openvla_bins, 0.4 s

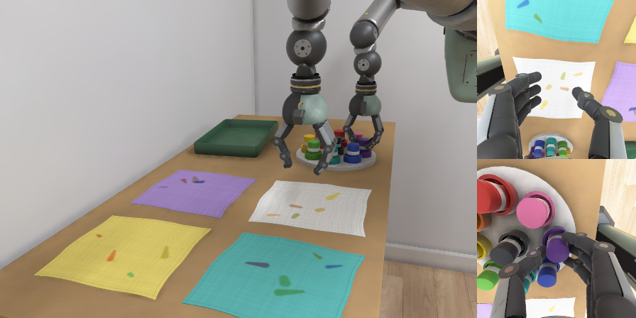R 377 -52 1287, 4 94 33, 93 8 -35, 31, tips 0 -23 145, 23 17 145, 0 25 147, -23 16 146. L 137 6 885, 3 95 33, -93 -9 35, 51, tips 0 35 145, 23 -32 146, 0 -33 146, -23 -33 147. Base. Camera 443, -4 -94 -33

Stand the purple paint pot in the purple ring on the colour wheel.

128 129 128 128 128 128 76 128 121 129 128 131 128 128 137 130 128 131 128 128 128 128 128 128 128 102 128 128 128 128 128 128 128 128 128 128 128 128 128 128 128
